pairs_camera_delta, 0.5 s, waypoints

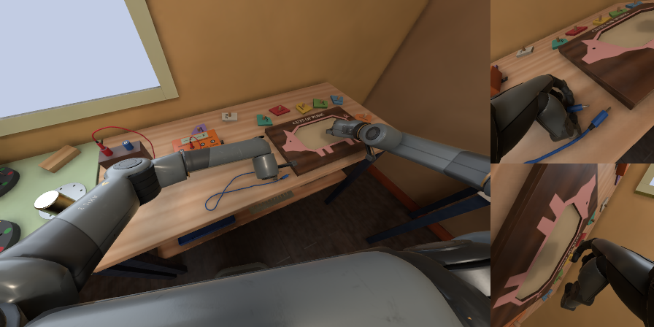R 432 -159 722, 49 -38 78, -87 -16 47, 28, tips 17 16 108, 27 77 109, 6 44 75, -13 40 66. L 124 39 723, 34 57 75, 20 73 -65, 10, tips 18 -27 107, 26 -64 108, 6 -43 75, -13 -40 66. Base. Head -9 53. Camera 602, 0 -60 -80

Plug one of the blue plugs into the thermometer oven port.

R: position x=+0 y=+0 z=+1 grip=+1 thumb thumb_x=+0 thumb_y=+0 thumb_z=+0 index index_x=+0 index_y=+0 index_z=+0 middle middle_x=+0 middle_y=-1 middle_z=+0 ring ring_x=+0 ring_y=+0 ring_z=-1 | L: position x=+0 y=+2 z=+2 rotation rx=-0.2 ry=-0.1 rz=+0.1 grip=-10 thumb thumb_x=+0 thumb_y=-6 thumb_z=-2 index index_x=-1 index_y=+7 index_z=-2 middle middle_x=+0 middle_y=+0 middle_z=-6 ring ring_x=+0 ring_y=+0 ring_z=-6 | base forward=+0 left=+0 turn_left=+0.0
